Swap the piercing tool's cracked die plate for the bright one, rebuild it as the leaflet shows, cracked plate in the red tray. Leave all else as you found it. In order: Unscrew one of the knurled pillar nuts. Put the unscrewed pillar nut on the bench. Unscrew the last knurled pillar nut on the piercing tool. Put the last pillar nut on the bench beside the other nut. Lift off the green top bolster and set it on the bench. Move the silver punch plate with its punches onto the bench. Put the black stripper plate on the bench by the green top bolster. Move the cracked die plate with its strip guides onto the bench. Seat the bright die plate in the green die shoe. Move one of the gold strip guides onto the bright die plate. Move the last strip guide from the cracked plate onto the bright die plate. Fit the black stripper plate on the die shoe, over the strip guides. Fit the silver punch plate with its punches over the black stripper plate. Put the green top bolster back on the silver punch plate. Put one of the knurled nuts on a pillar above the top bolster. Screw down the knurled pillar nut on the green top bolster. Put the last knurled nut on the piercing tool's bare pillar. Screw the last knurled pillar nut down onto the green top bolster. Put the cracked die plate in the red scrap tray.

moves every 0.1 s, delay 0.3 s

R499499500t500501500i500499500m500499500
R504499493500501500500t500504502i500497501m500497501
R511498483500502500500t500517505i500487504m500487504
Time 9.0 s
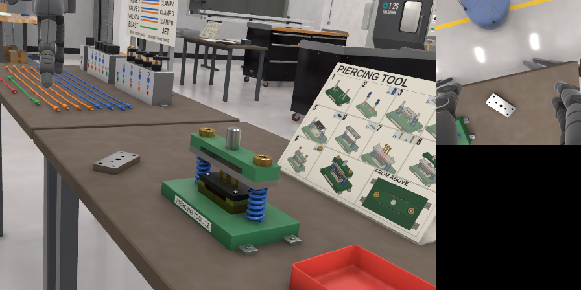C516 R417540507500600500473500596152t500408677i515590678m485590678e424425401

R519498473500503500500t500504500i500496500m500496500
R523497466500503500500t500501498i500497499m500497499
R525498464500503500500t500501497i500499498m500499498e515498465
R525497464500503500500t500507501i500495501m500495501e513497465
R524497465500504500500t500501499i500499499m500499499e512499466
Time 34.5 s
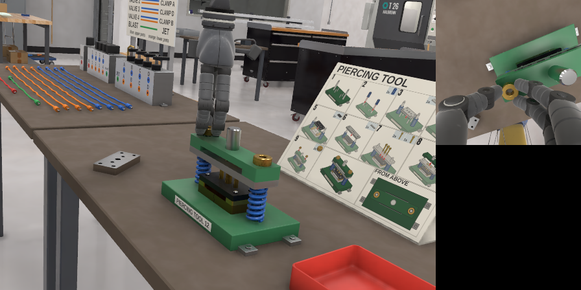C516 R502553477500600500521500402017t500479676i515519677m485519677e456412389

R497500500500450500500t500501500i500499500m500499500e500501501
R498500499500454500500t500498500i500501500m500501500e504505498
R498499500500476500500t500497500i500502500m500502500e509511492
R498498501500502500500t500496500i500503500m500504500e517520485
R499497501500528500500t500496500i500503500m500504500e520526481
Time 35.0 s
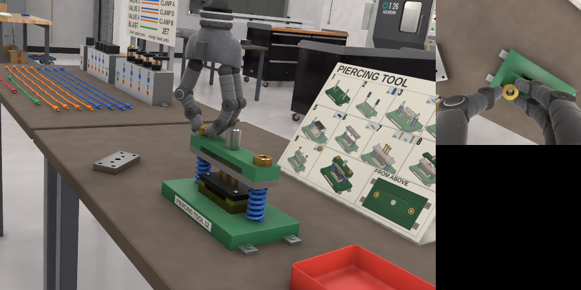C516 R501553477501600500590499456019t500479676i515520678m485520677e451407394

R500497501500545500500i500503500m500504500
R500498501500553501500t500498500m500502500
R499498502500554500500
R499499501500553500500t500499500i500501500m500501500e511518493
R499499501499551500500t500499500i500501500
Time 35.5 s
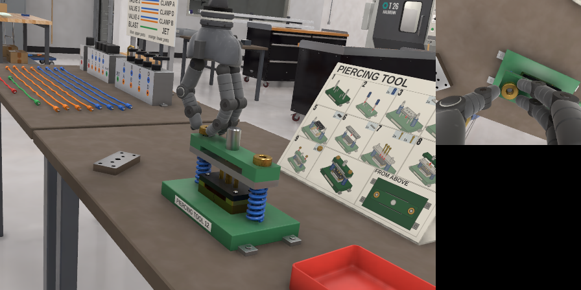C516 R501553477500600500572500431028t500474676i515525678m485524677e458415386

R500498500500551500500m500501501
R500499501500551500500m500501501
R500499500500551500500e510517495
R499499500500551501500
R499498500500551500500e508515496
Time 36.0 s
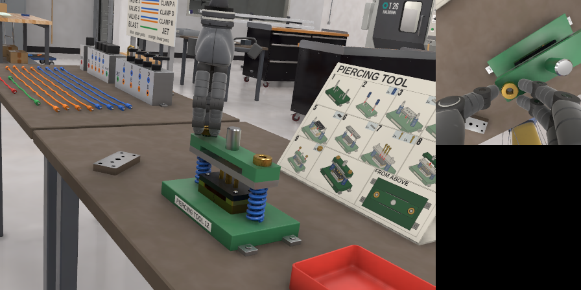C516 R502553477500600500486500401031t500472676i515526678m485526678e463424381

R499499500499551500500
R499499500499551500500
R499498500500551500500e507515496
R499499499500551500500
R498498499500551501500
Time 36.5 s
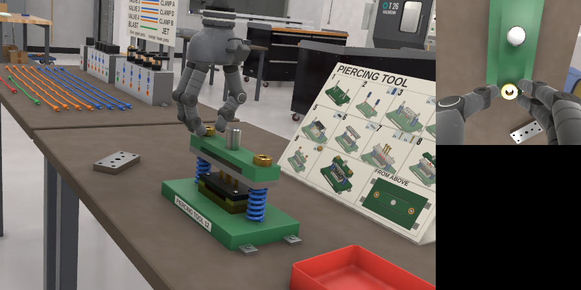C516 R502553477500600500412500452031t500472676i515526678m485526678e467431378

R498499500500550501500e506514497
R499499500500551500500
R498498500499551500500
R498499500500551500500e506513498
R498499500500551500500
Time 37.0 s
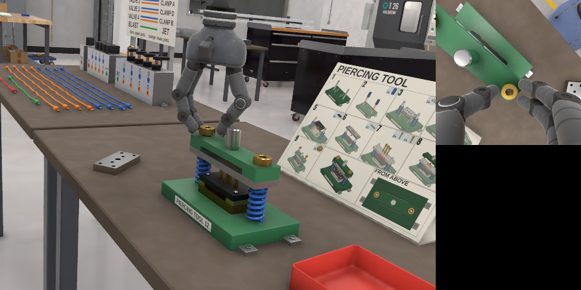C516 R502553476500600500409500540031t500472676i515526678m485526678e470438375

R498498500500551500500
R497499500500551501500e505514499
R498499500500551501500
R498498501500551500500e504511499
R497499500500551500500
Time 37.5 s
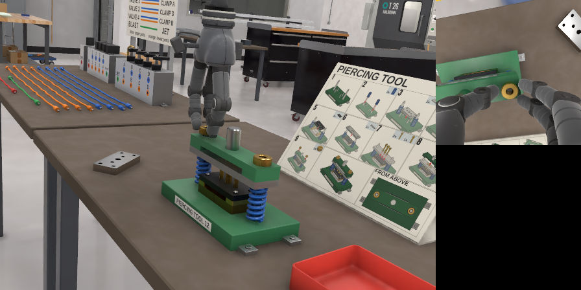C516 R502553476500600500477500597031t500472676i515526678m485526678e472444373

R497499501500550500500e501502501
R498499501500547500500e498494503
R498499502500546500500t500505500i500495500m500494500
R498500501500548500500e503508500
R499501500500545501500i500495500m500494500
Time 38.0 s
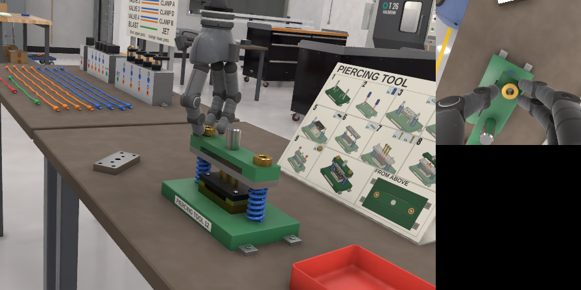C516 R501553476500600500563500578031t500472676i515526678m485526678e474448372

R499499501500528500500t500501500i500499500m500499500
R498499501500511500500t500504499i500497499m500497499
Rt500507497i500495498m500495498
Rt500510496i500493497m500493497
Rt500509497i500493498
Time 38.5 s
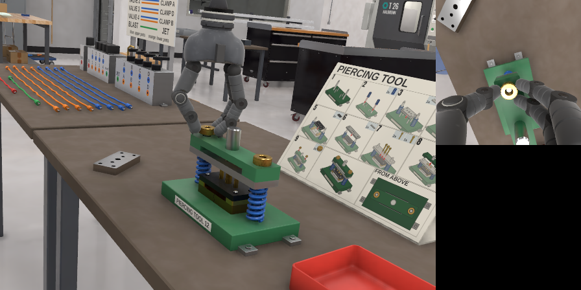C516 R501553476500600500598500522023t500476677i515522678m485521678e474450373

Ri500493498m500494498
R499498500500487500500e496490502
R499498500500468500500
R499498500500455499500e495487502
R499498500500451499500
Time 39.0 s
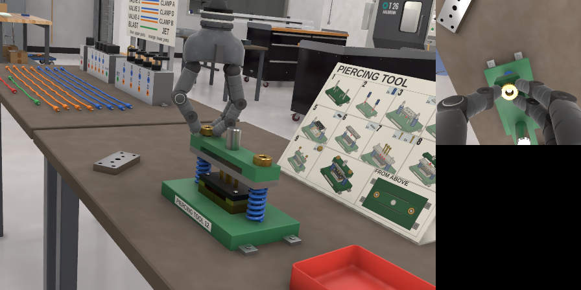C516 R501553476500600500597500523019t500478676i515520677m485519677e474450373

R499498500500450500500e497490502
R499498500500450500500
R499498500500450500500e496490503
R499498500500450499500
R499498501500450499500e496490504
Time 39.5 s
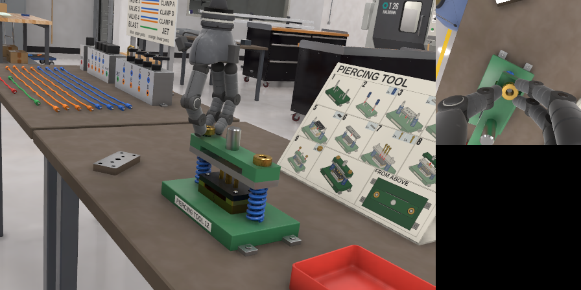C516 R502553476500600500550500587018t500479676i515520677m485518677e472443374

R499498501500450500500
R499498501500450500500e495489505
R499498501500450499500
R499498501500449499500e495488506
R499498501500448500500
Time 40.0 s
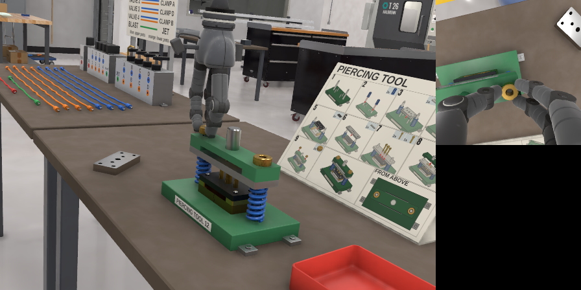C516 R502553476500600500463500593018t500479676i515520677m485518677e469437376

R498498501500448500500e494487507
R498498501500448499500
R498498501500448499500
R498499502500448500500e494488508
R498499501500447500500
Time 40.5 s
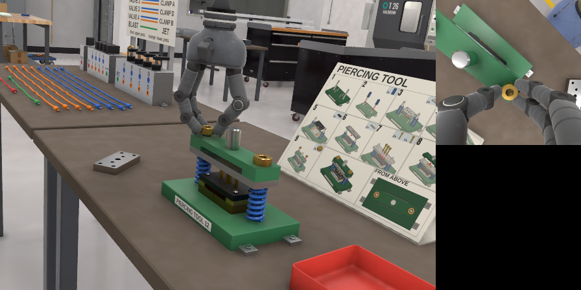C516 R502553476500600500404500527018t500479676i515520677m485518677e466430379

R497498501500448500500e492486509
R497499501501448499500
R497499501501448499500e491486509
R497499501500448500500
R497499501500448500500
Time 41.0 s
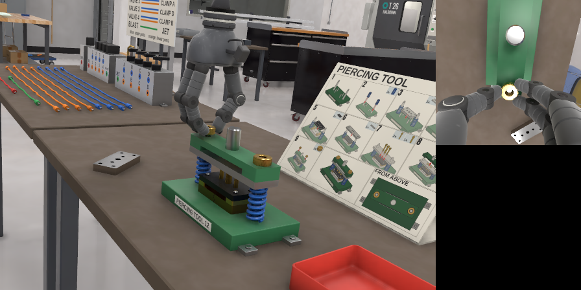C516 R502553477500600500421500438018t500478676i515519677m485518677e462422383

R497499501500448500500e491487511
R497499501501447500500
R497499501500448500500
R497499500501448499500e490487512
R497499500501449499500
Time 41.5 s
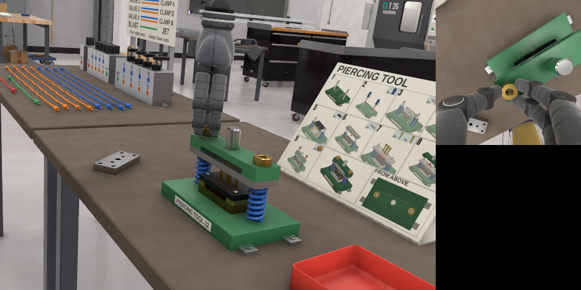C516 R502553477500600500504500400018t500479676i515520677m485518677e457414388

R498499500500450500500t500504498i500496499m500497499e496496506
R498499500500451500500t500501500i500499500m500499500e502503502
R498499500500457500500t500498500i500501500m500501500e505506497
R498498500500478500500t500497500i500502500m500502500e510512491
R499498501500505500500t500496500i500504500m500504500e518522484
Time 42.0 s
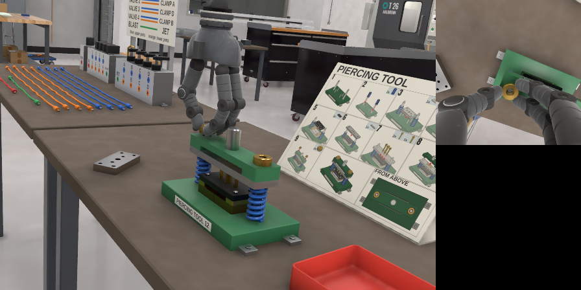C516 R501553477500600500582500443018t500479676i515521677m485519677e451407394

R499498502500530500500t500496500e521527482
R500499501500546500500m500503499
R499499501500553500500m500503500
R499498501500553500500t500499500
R499498501500553500500i500501500m500502501e511518493
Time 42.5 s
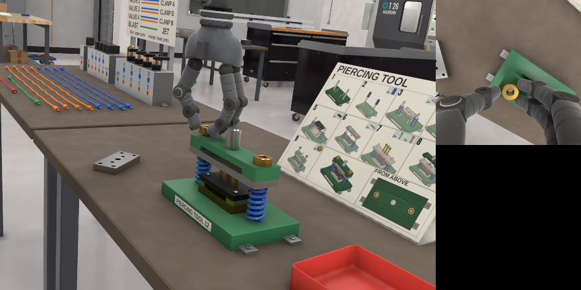C516 R501553477500600500583500444027t500474676i515525678m485523677e456413388

R500499501500552501500t500499500
R500499501499551500500
R500499500499550500500m500501500e510516496
R499498501500551500500
R499498500500551500500
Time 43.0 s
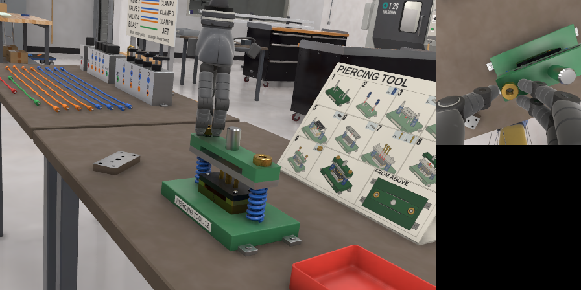C516 R502553477500600500511500401030t500473676i515526678m485525678e462422382

R499499500500551500500e508516495
R499499500500551500500
R499499500500551500500
R499498499500551501500e507515496
R499499500500551501500
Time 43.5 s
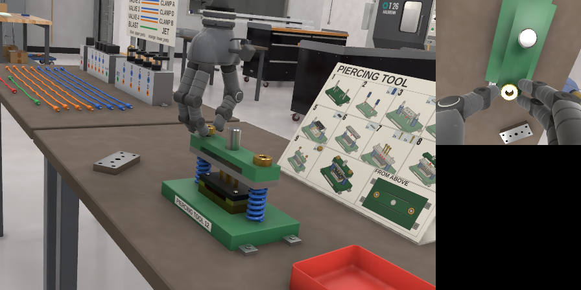C516 R502553477500600500422500437031t500473676i515526678m485526678e466430378

R499498500499551500500
R498499500499551500500e506514498
R498499500500552500500
R498498499500551500500
R498498499500551501500e506514497
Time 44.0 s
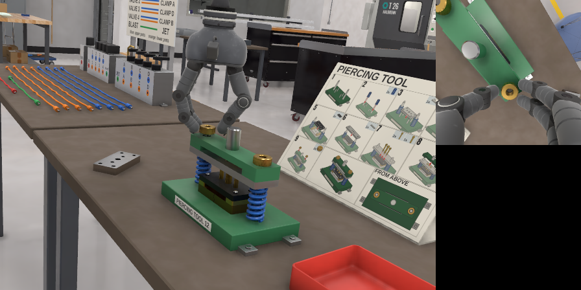C516 R502553476500600500403500525031t500473676i515526678m485526678e469437376

R498499500500551501500
R498499501500551500500e504510499
R498499500499551500500
R498498500500551500500
R497499501500551500500e505513498
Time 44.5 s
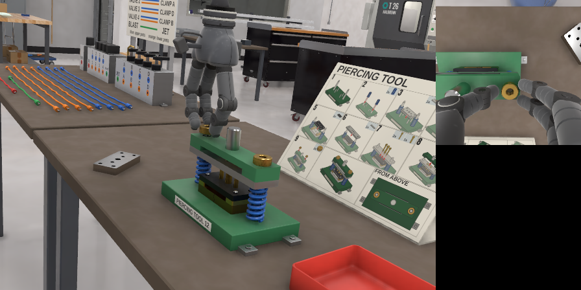C516 R502553476500600500461500592031t500473676i515526678m485526678e472443373

R497499500500551500500
R498498501500549500500e500500501
R498499501500547501500e498494502
R498498501500546501500t500504500i500496500m500496500
R498499501500548500500e503509499
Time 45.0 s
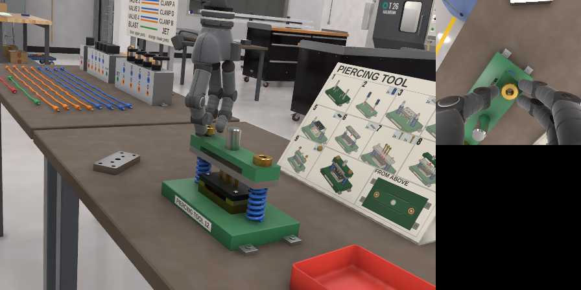C516 R501553476500600500550500587031t500473676i515526678m485526678e474448372

R498501501500544500500i500496500m500496500
R499499501500526500500t500503500i500496500m500496500
Rt500503500i500496500m500496500
Rt500502500i500499500m500499500
R498499501t500505498i500497499m500498499
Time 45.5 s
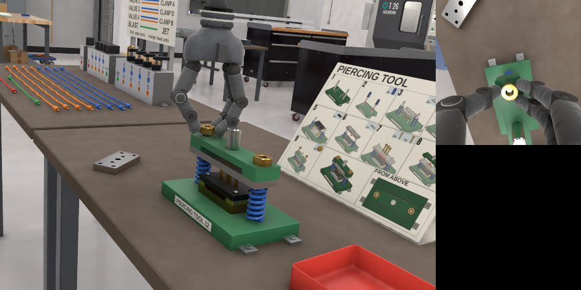C516 R501553476500600500597500525024t500476676i515522678m485522678e474449373

Rt500509497i500494498m500496498
Rt500508497
R498499500500486500500t500509497i500492497m500494498e497490502
R499498500500467499500i500493498m500495499
R499498500500454499500e495487502
R499498500500450500500
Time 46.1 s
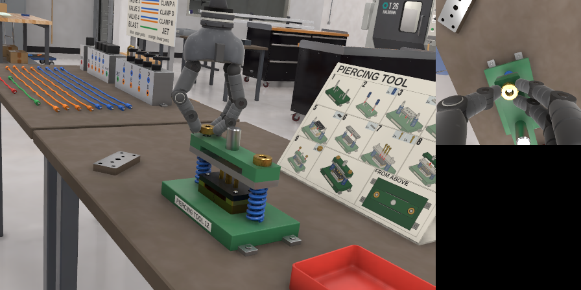C516 R501553476500600500597500523020t500478676i515521678m485519677e474450373

R499498500500450500500i500493498e496490503
R499498500500450500500
R499498500500450499500e496490503
R499498501500450499500
R499498501500450500500e496490504
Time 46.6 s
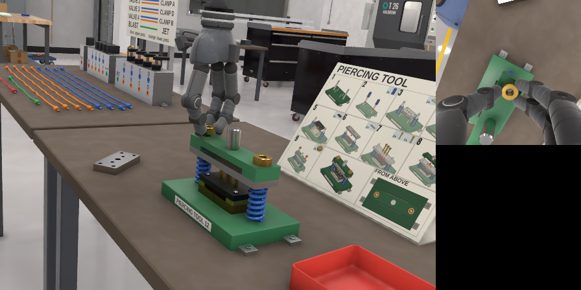C516 R502553476500600500548500588018t500479676i515520678m485519677e471443374

R499498501500451500500
R499498501500451500500e496489505
R499498501500449499500
R499498501500448499500e495488507
R499498501500449499500
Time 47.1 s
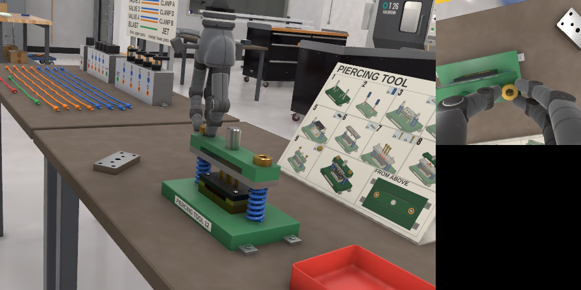C516 R502553476500600500462500593018t500479676i515520678m485519677e469437375

R498498502500448500500e494488508
R498498501500448500500
R498498501500448499500e493487508
R498498502500448499500
R498498501500448500500e493487509
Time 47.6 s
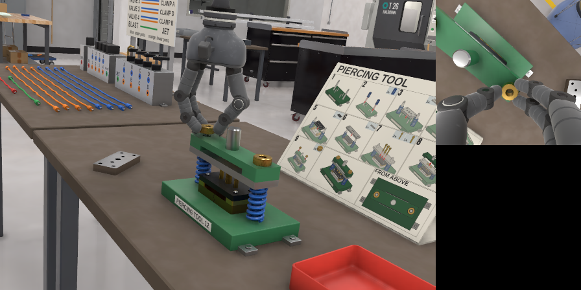C516 R502553476500600500403500525018t500478676i515520678m485518677e466430378

R498499501500448500500
R497498501500448499500e492486509
R497498501501448499500
R497498501500448500500e491486510
R497498501500448500500
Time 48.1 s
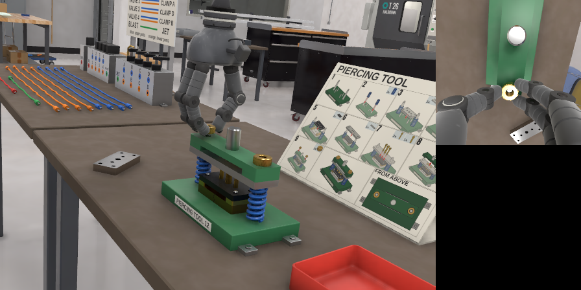C516 R502553477500600500423500437018t500478676i515520678m485518677e462422383

R497499501500448500500e490486512
R497498501501448500500
R497498500501448500500
R497499500501448499500e490487513
R497499500500450499500
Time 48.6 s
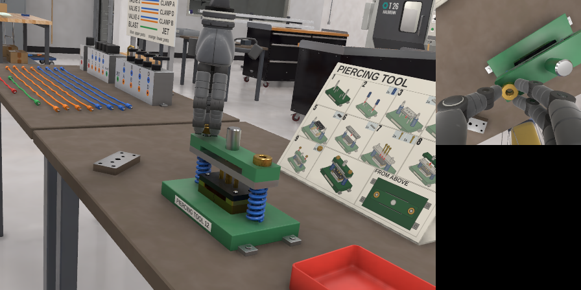C516 R502553477500600500505500400018t500479676i515520678m485518677e457414388

R497498500500450500500e496495508
R498498500500450500500e502502500
R499498499501456500500e504505497
R498498500500474500500e505507496
R498497500500491500500e507509495
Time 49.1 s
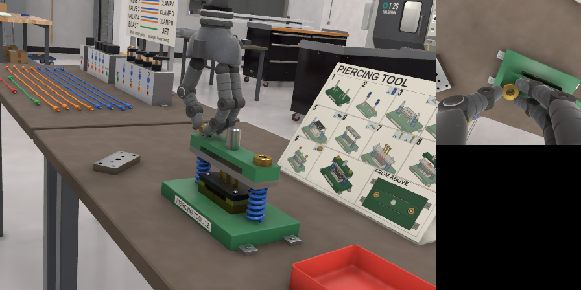C516 R501552477500600500583500444018t500480676i515521678m485519678e451406394

R499496501e508510494
Re508509494
hold
R498498501
R498498501
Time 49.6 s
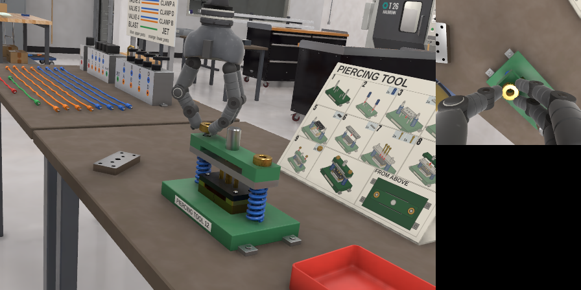C516 R501552477500600500596500473018t500479676i515520678m485519678e453408391

hold
R499495501500502500500
R499487503500509500500e506508493
R501481507500516500500e512516489
R503484513500521500500e519526494
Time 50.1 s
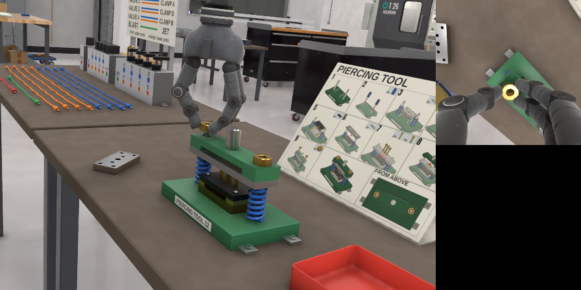C516 R501551477500600500596500472018t500479676i515520678m485519678e453409390

R506493521500524500500e524535503
R508504530499529500500e525538517
R510512535499534500500
R510517540499540500500
R511519543500544499500
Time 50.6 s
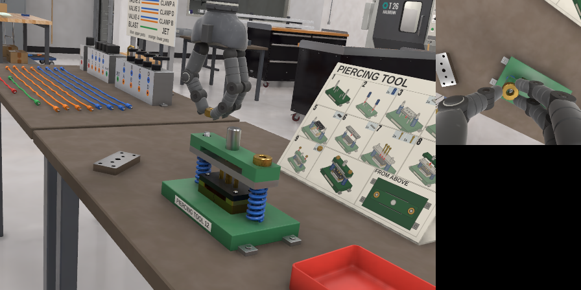C516 R504546483500600501582500442018t500479676i515520678m485519678e460418387

R512521546500547499500
R513522546500548499500
R513524545500547500500
R512526544500547499500e503534547
R511531540500548499500e502536545
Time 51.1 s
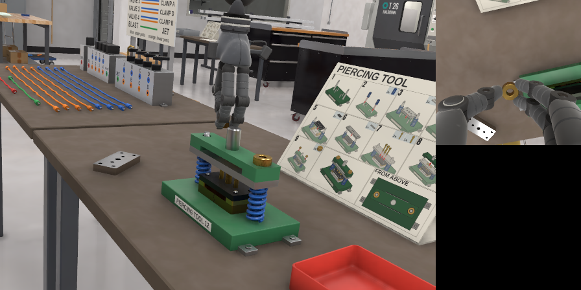C516 R511556505499600500518500402018t500479676i515520678m485519678e469435405

R509535536500547499500e503542539
R507538525500544499500
R504539515500539498500
R502532506501527498500t500506498i500492497m500494498
R500522503501515499500
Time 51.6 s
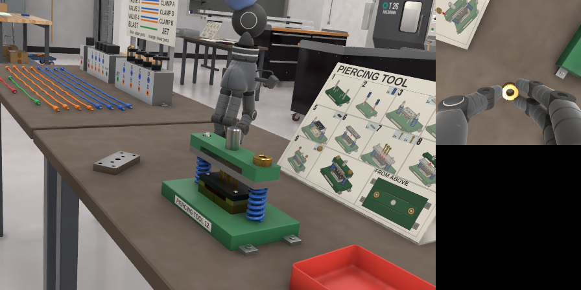C516 R518573525499600499438499422018t500479676i515520678m485519678e472454428

R499510501
R498503501
R498499500500500499500
hold
hold
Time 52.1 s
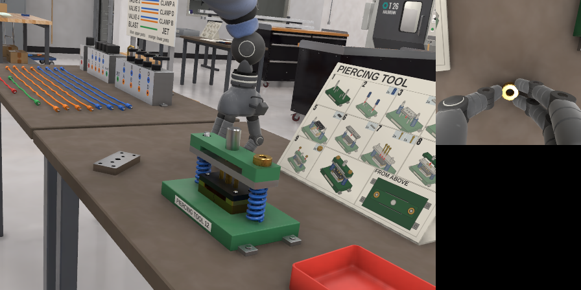C516 R519586528500600500415500447018t500479676i515520677m485519677e474468432

Rt500506498i500494498m500496498
Rt500502499i500497499m500498499
Rt500499500i500501500m500501500
Rt500498500i500502500m500502500
Rt500497500i500503500m500503500
Rt500496500i500504500m500504500
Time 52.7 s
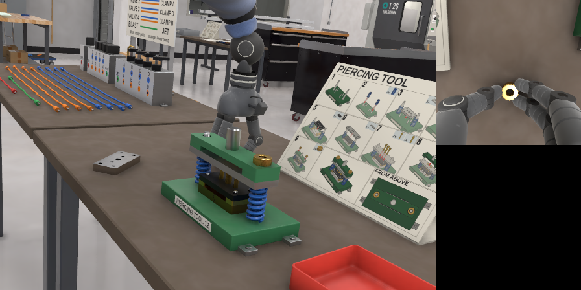C516 R519586528500600500415500447018t500479676i515520677m485519677e475468432

Rt500494500i500506500m500506500
Rt500494501i500507501
Rt500494501i500506501m500504501
Ri500505501
R499499500500501500500t500496501i500504501
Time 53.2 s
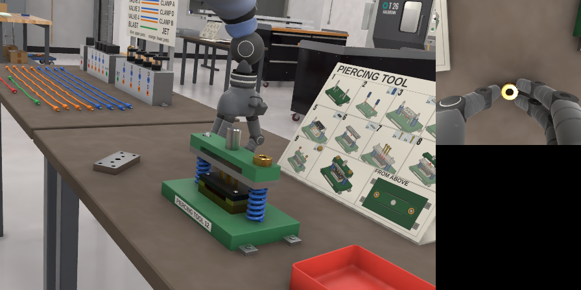C516 R519586528500600500415500447027t500474676i515524677m485523677e475468431

R499489500500510500500t500499501i500502501
R499475498500522500500t500503500i500498500m500498500e497487500
R499460493500534500500t500508498i500494499m500495499e496476494
R499450487500544500500t500510497i500491498m500493498
R500449478500549500500t500507498i500495499m500496499
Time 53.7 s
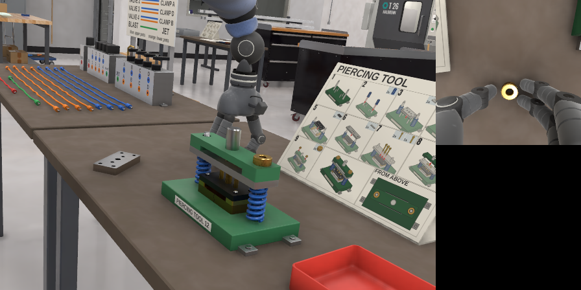C516 R519584527500600500412500452038t500468677i515530678m485527678e475468431

R502453470500550501500t500499500i500500499m500501500
R503460464500549501500t500494502i500505501m500506501e506492467
R503466461499547501500t500493502e501481467
R502472457499546501500e500480465
R502475456499546501500e498479464
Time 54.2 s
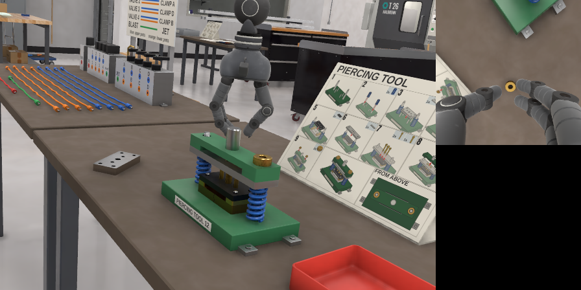C516 R520562519501600501403501526023t500477675i515523677m485522677e475457419

R503480453500546501500i500501500m500502500e497480461
R503482452500546501500i500501500e494476462
R503485451500546501500e494480462
R503486451500546501500e493483461
R504487449499547501500e491482461
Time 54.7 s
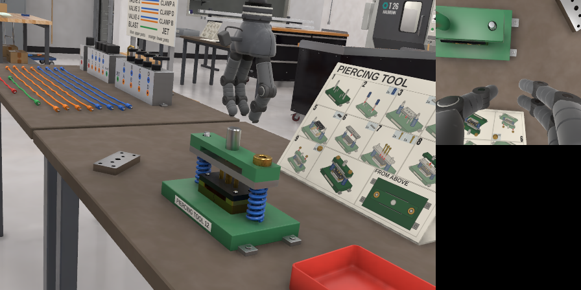C516 R521548496501600500455500589034t500471677i515527678m485527678e474446398

R504487448499548501500e491485461
R503486448500549501500t500499500i500501500e490487461
R503489447500549501500e490492459
R503490448500549501500e489492461
R503499453499545501500e493501464
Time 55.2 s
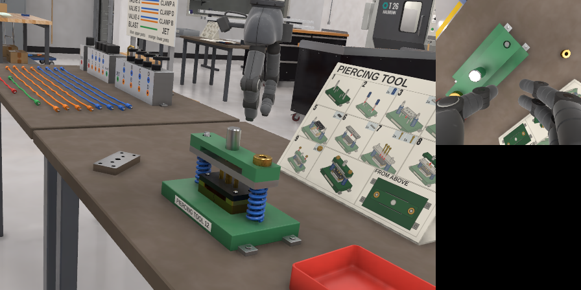C516 R523541470501600500537500593035t500471677i515528678m485529678e468435375

R502509460499541500500e499512469
R502521472499537500500e505522477
R501527483500533500500e507524485
R500526493500523500500
R498520497500513500500
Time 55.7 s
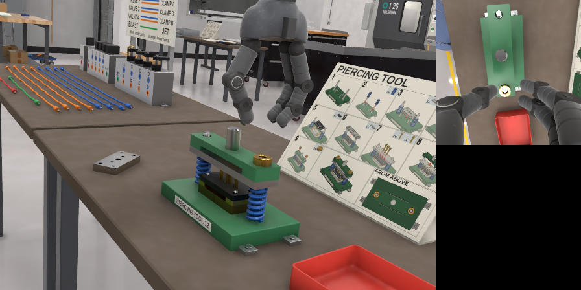C516 R524540444500600500594500535037t500470677i515529678m485529678e463434354

R497510500
hold
hold
R499498501
hold
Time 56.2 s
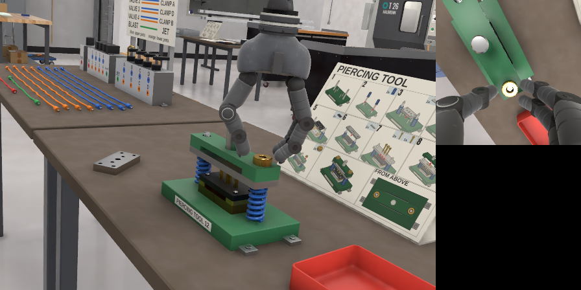C516 R524552439500600500600500499037t500470677i515529678m485529678e465442349

hold
hold
R499498501
hold
hold
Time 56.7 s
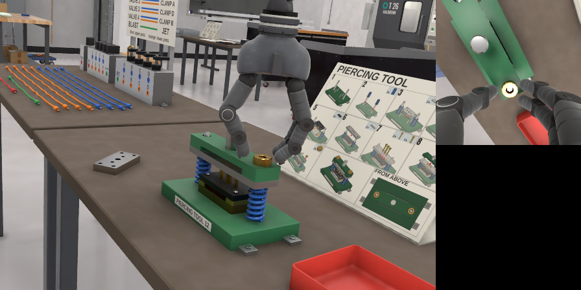C516 R524552439500600500600500500037t500470677i515529678m485529678e465442349

hold
R498500501
R498502501
R499503501
R499502501
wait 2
Rt500504500i500497500m500497500
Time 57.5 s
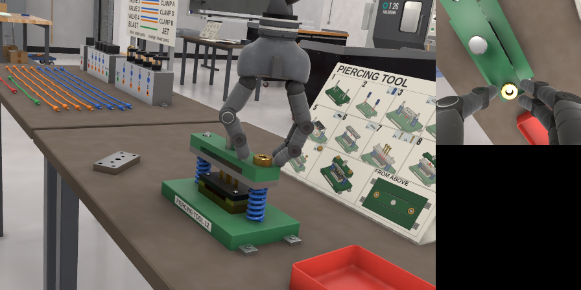C516 R525553439500600500600500500037t500470677i515529678m485529678e466443350

Rt500505500i500490500m500490500
Rt500505500
Rt500505500i500495500m500496500
Rt500505500i500497500m500497500
Rt500501500i500499500m500499500
Rt500503499i500496499m500496499
